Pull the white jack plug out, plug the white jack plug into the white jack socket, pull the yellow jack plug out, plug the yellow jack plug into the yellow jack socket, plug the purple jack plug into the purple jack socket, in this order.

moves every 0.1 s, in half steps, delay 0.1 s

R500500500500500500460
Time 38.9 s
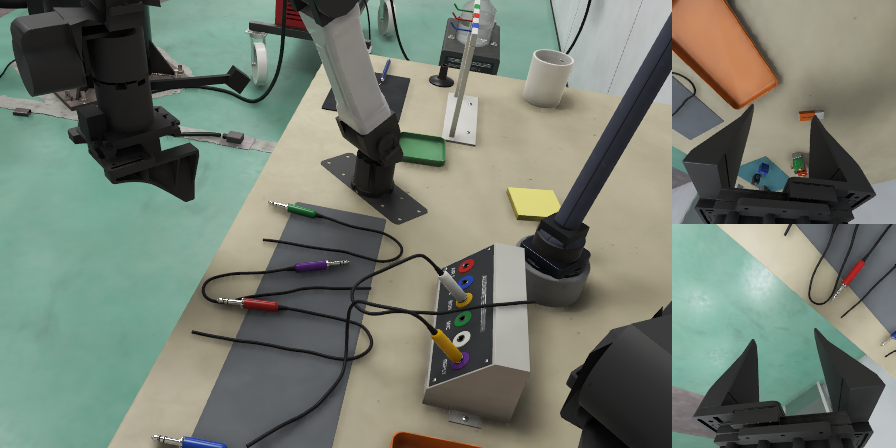C537 R459615417500600500560500420075 L549614298500600500560500420075

R513498487498504499460
R536496469495508497460
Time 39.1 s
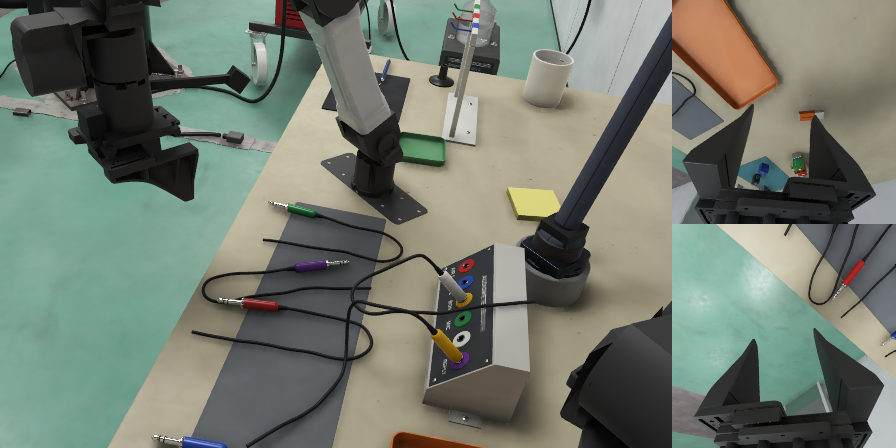C537 R459615417500600500560500420062 L549614298500600500560500420075

R564494449492516494472
R587490436488520492500
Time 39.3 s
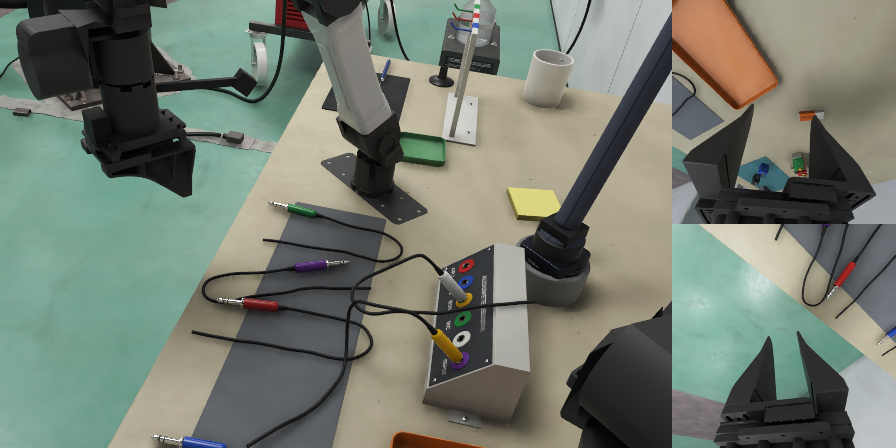C537 R462614415501600499558498419033 L549614298500600500560500420075

R601486433488524489500
R608486438490526486500
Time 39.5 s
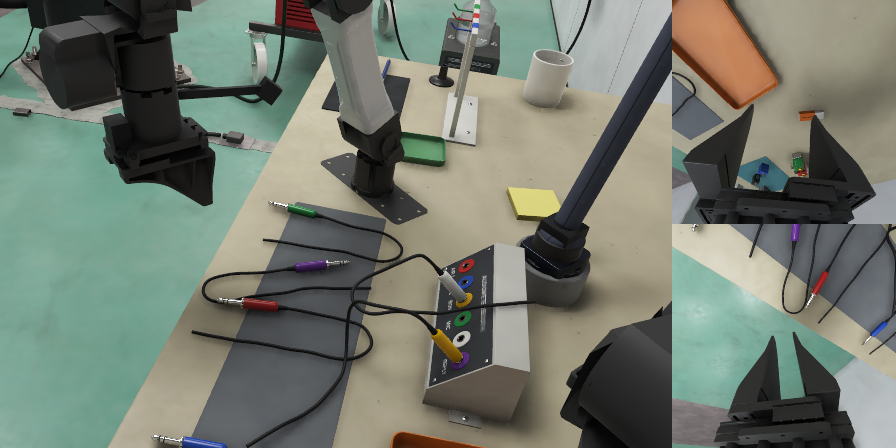C537 R470614409503600495553494415023 L549614298500600500560500420075

R613486444491526484500
R620486448492526483500
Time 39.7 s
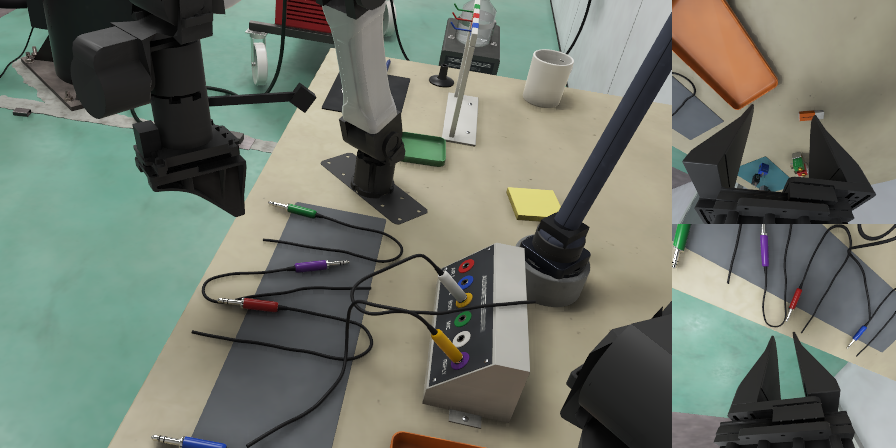C537 R482612401508599490543488411023 L549614298500600500560500420075

R622486455495524482500
R621486461496524481500
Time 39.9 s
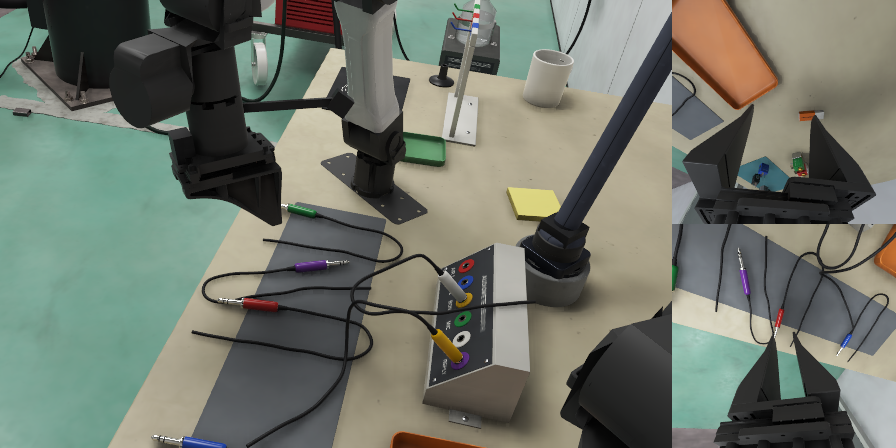C537 R494611396512598487534483408023 L549614298500600500560500420075

R621486471499526477500
R622484481501526477500
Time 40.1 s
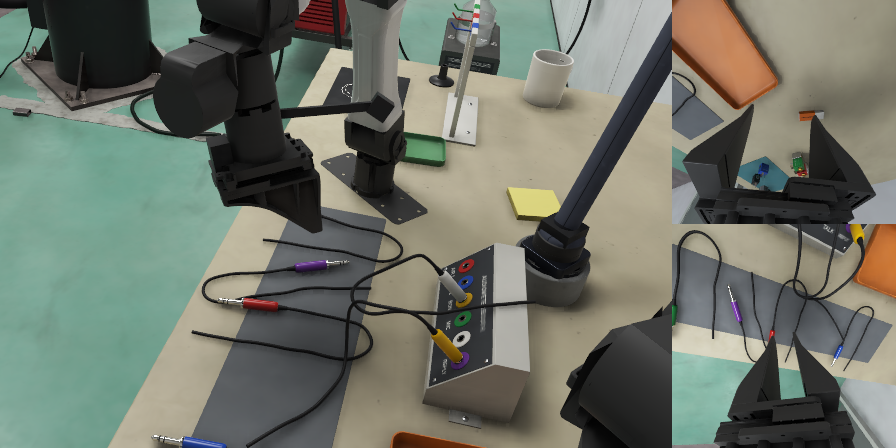C537 R505609393518597485526480405023 L549614298500600500560500420075

R625484493505526475500
R625482501505526475500
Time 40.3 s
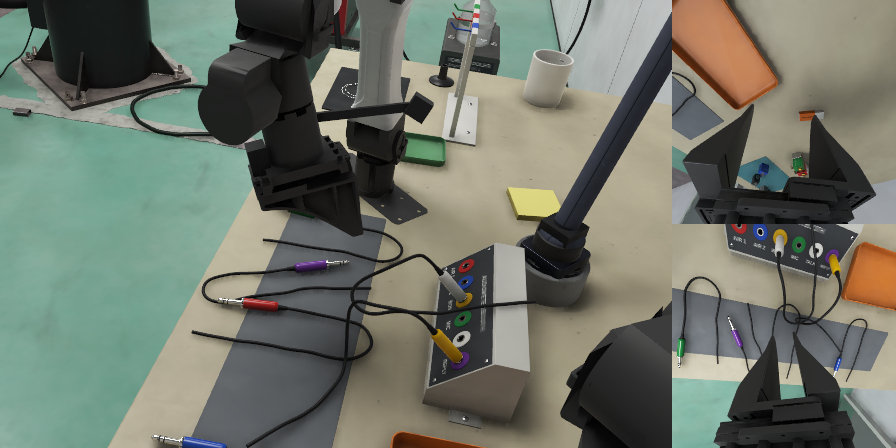C537 R517608391524596484516480403023 L549614298500600500560500420075

R625488508509526472500
R619498511512524475500
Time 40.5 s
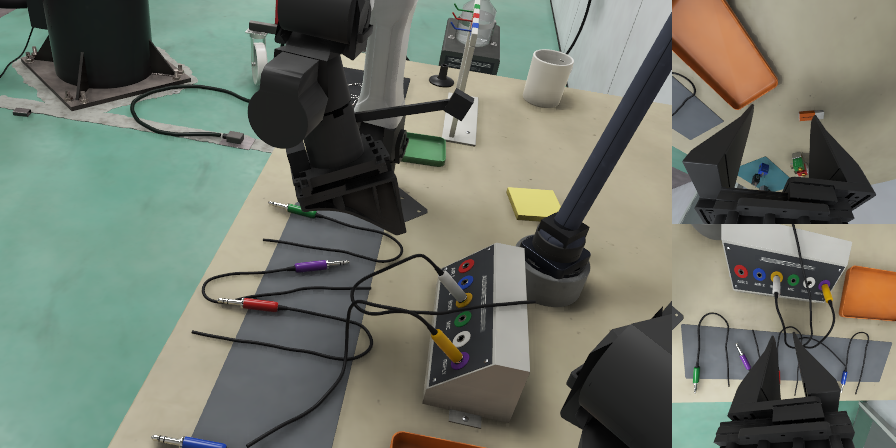C537 R526607391529594483508480402023 L549614298500600500560500420075

R594516511512518479500
R559534506507510486500
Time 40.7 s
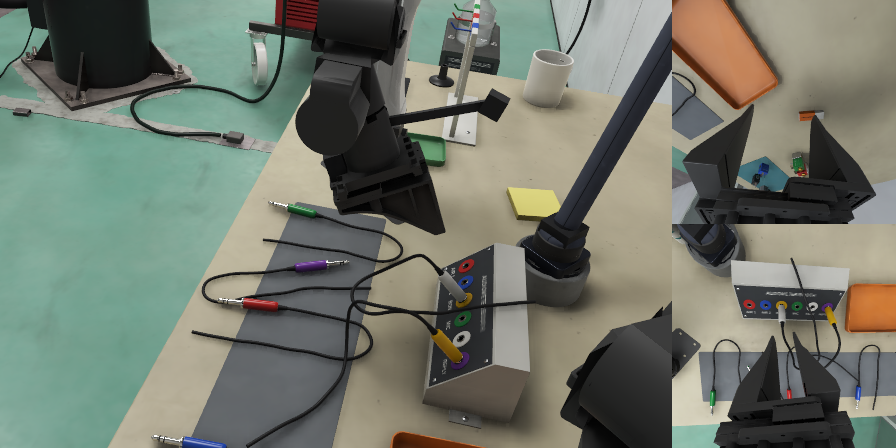C537 R540606393537592485497485401023 L549614298500600500560500420075

R530540501505504493500
R513530499502502497500
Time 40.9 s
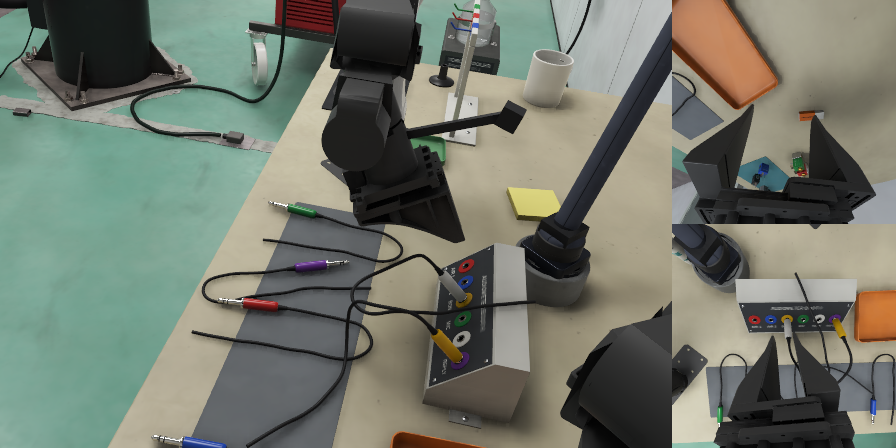C537 R544610393540590486494487401023 L549614298500600500560500420075

R506518499
R503510499
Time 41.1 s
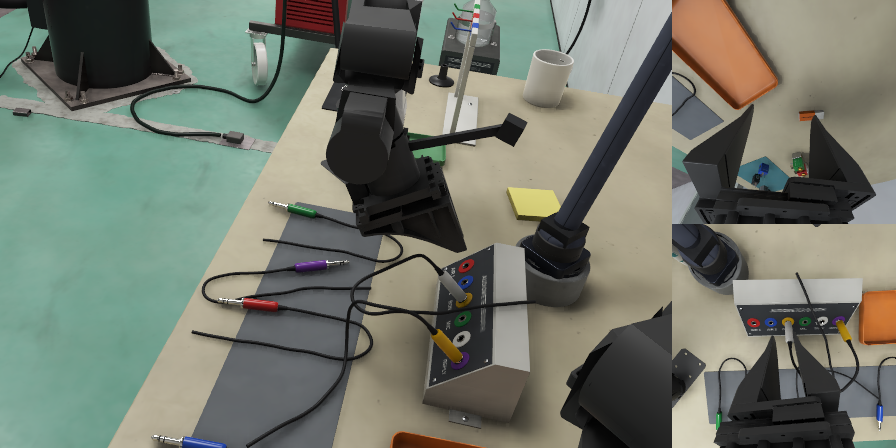C537 R545612393541590486493488401023 L549614298500600500560500420075

hold
R500502500
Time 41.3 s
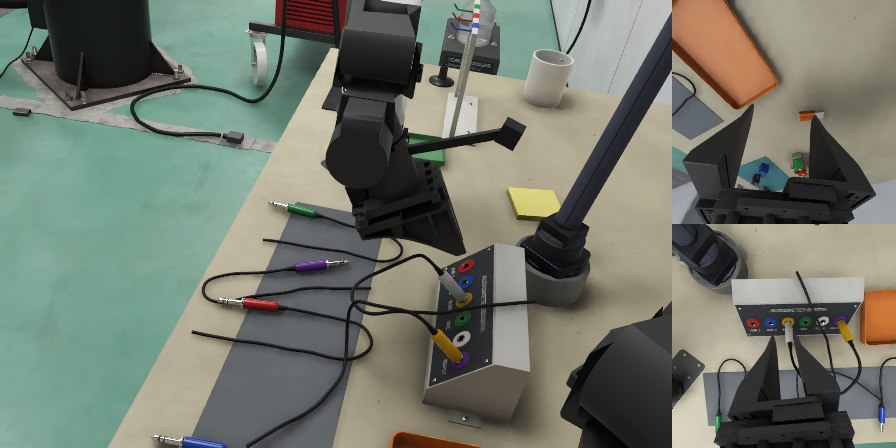C537 R545613393541590486493488401023 L549614298500600500560500420075

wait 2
R503504499
R504518498
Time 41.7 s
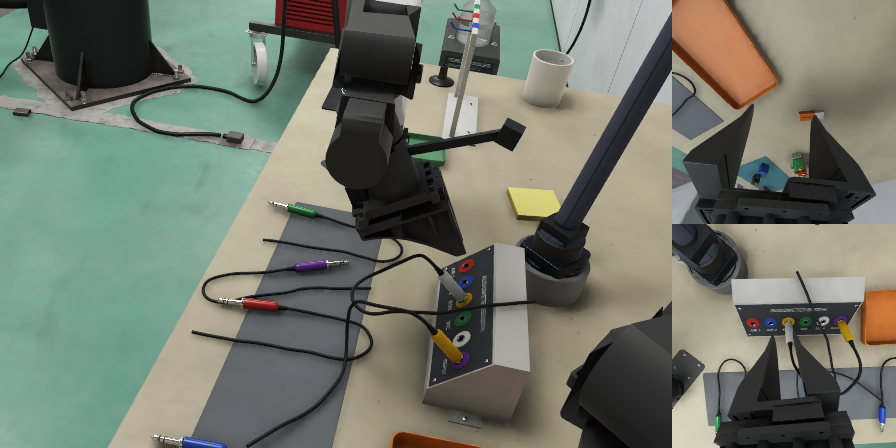C537 R545613393541590486493488401023 L549614298500600500560500420075

R505534493500502500500
R506542492
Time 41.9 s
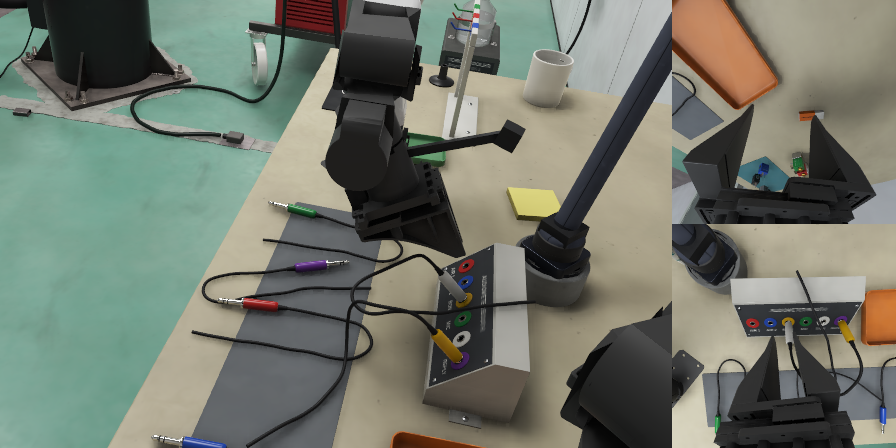C537 R545615393541590486493488401023 L549614298500600500560500420075

R503542492
R502538494
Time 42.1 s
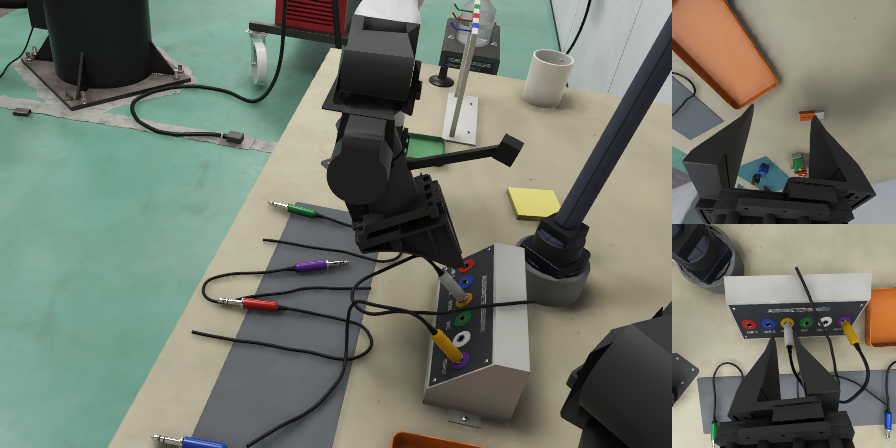C537 R546619392541590486492488401023 L549614298500600500560500420075

R501532496
R499522497
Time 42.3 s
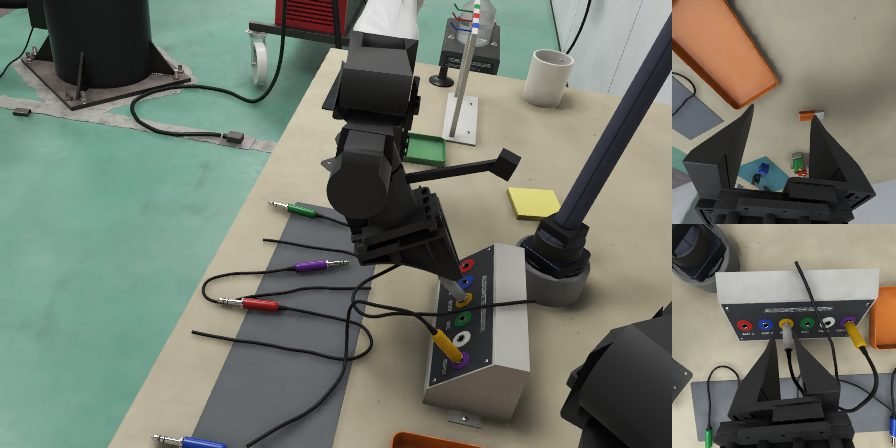C537 R546622392541590486492488401023 L549614298500600500560500420075

R501514498
R501508498
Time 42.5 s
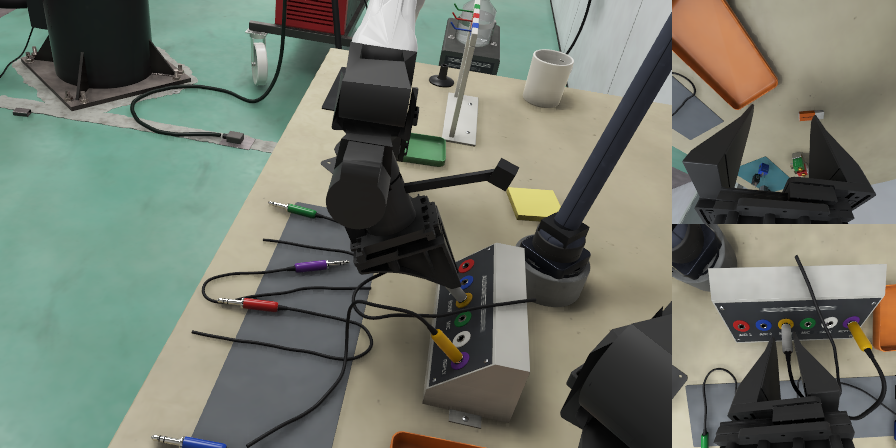C537 R546624391541590486492488401023 L549614298500600500560500420075

R500506500
hold
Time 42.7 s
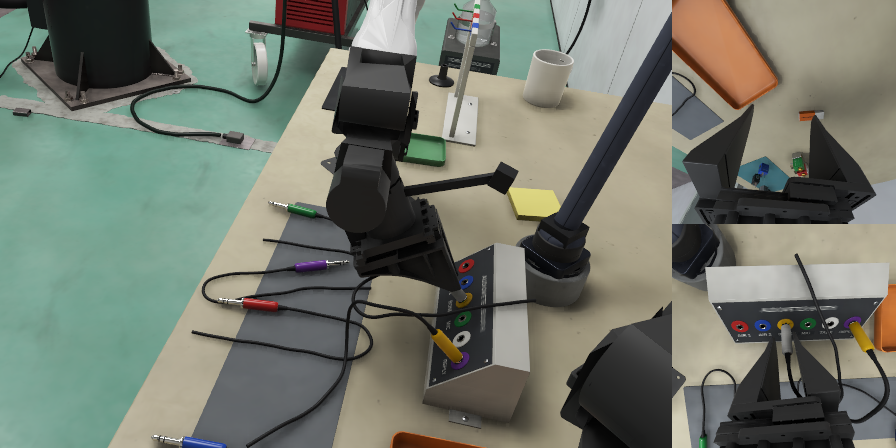C537 R546625391541590486492488401023 L549614298500600500560500420075

hold
hold
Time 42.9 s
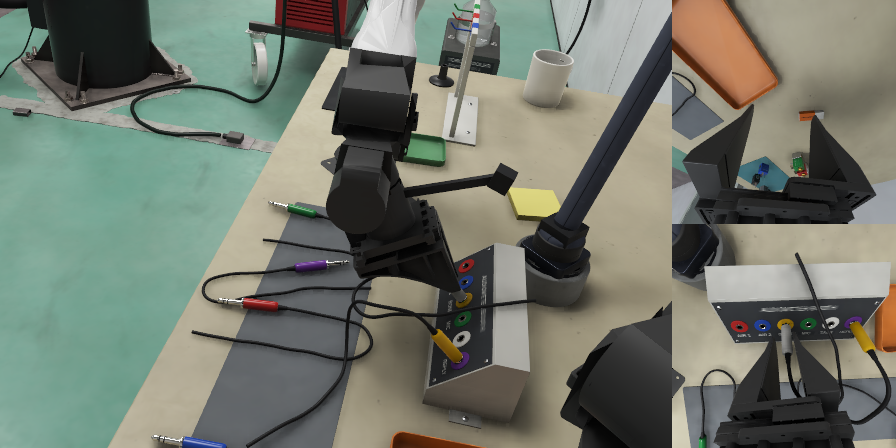C537 R546626391541590486492488401023 L549614298500600500560500420075

hold
R498502499500500500477
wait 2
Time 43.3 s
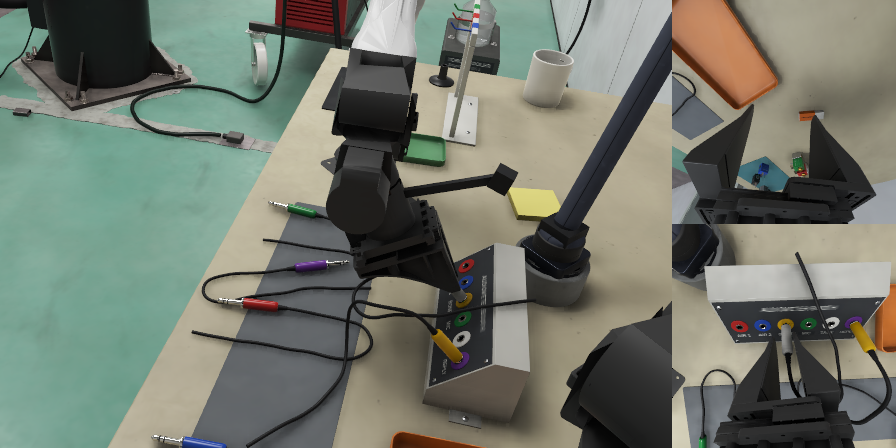C537 R546626391541590485492488401017 L549614298500600500560500420075

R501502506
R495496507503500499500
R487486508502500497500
